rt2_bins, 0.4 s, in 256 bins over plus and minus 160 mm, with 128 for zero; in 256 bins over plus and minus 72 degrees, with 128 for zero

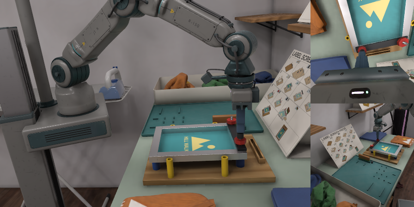R 510 -451 940, 0 0 -100, 46 89 0, 0. Base. Camera 148 -1045 1256, 20 93 -32, 96 -25 -10

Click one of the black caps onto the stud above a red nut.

0 128 128 118 128 128 128 255 128 128 128
